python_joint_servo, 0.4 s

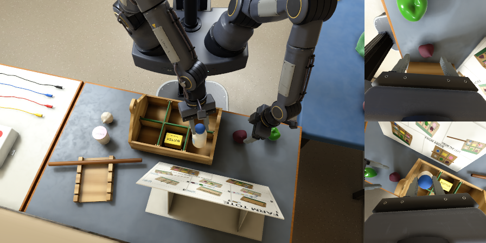R joints -45 44 -13 106 -30 26 40, 452 47 989, 32 12 -94, 34 -94 0, 35. L joints 4 41 -18 109 17 37 46, 405 235 884, -8 -33 -94, 97 -23 -1, 81. Torso joints 590. Base. Camera 860 35 1892, -43 -5 -90, -5 100 -3
right.servo_j([-0.791, 0.765, -0.221, 1.850, -0.521, 0.448, 0.700])
right.gripper.move(0.035)
left.servo_j([0.063, 0.723, -0.322, 1.895, 0.295, 0.645, 0.796])
left.gripper.move(0.081)
torso.move(0.590)
base.move(0.000, 0.000, 0.000)

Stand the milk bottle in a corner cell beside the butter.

right.servo_j([-0.810, 0.895, -0.284, 1.864, -0.547, 0.307, 0.756])
right.gripper.move(0.030)
